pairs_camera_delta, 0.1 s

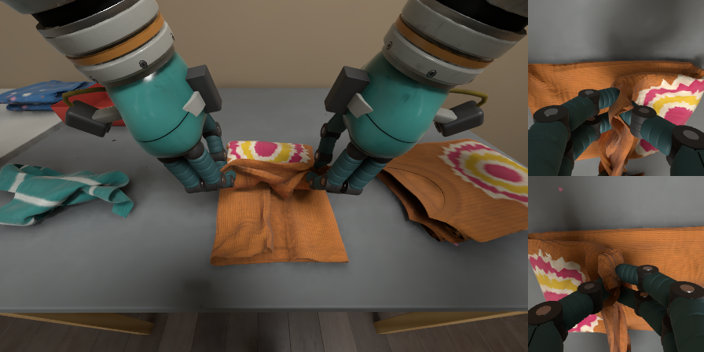R 79 -5 245, -18 49 85, -5 86 -51, 0, tips 0 -9 145, 12 7 145, -12 5 146. L -59 -4 242, 18 49 85, -6 -86 51, 0, tips 0 10 145, 12 -4 146, -12 -3 146. Base. Head 0 45. Camera 1046, 0 -71 -71

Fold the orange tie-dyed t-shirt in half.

R: position x=+1 y=+3 z=+0 rotation rx=+0.1 ry=+0.1 rz=-0.1 thumb thumb_x=+0 thumb_y=+32 thumb_z=-22 index index_x=+0 index_y=-23 index_z=-13 middle middle_x=+0 middle_y=-25 middle_z=-14 | L: position x=+0 y=+3 z=+0 thumb thumb_x=+0 thumb_y=-31 thumb_z=-21 index index_x=+0 index_y=+24 index_z=-14 middle middle_x=+0 middle_y=+24 middle_z=-15 | base forward=+0 left=+0 turn_left=+0.0
